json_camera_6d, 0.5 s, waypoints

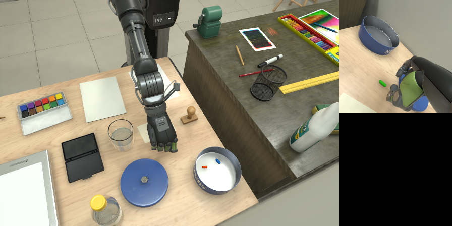R -10 101 702, -8 56 83, 40 78 -49, 13, tips 18 31 98, 21 70 97, 6 50 70, -12 46 63, -26 44 58. Camera 688, 8 -56 -82
{"arm": {"position": [-0.010, 0.101, 0.702], "rotation": [0.913, -0.295, 0.283, 0.401, 0.776, -0.486], "gripper": 0.013, "thumb": [0.018, 0.031, 0.098], "index": [0.021, 0.070, 0.097], "middle": [0.006, 0.050, 0.070], "ring": [-0.012, 0.046, 0.063], "little": [-0.026, 0.044, 0.058]}}

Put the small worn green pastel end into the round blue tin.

{"arm": {"position": [-0.007, 0.138, 0.748], "rotation": [0.913, -0.295, 0.283, 0.401, 0.776, -0.487], "gripper": 0.013, "thumb": [0.019, 0.031, 0.098], "index": [0.021, 0.070, 0.097], "middle": [0.006, 0.051, 0.071], "ring": [-0.012, 0.047, 0.064], "little": [-0.026, 0.044, 0.058]}}
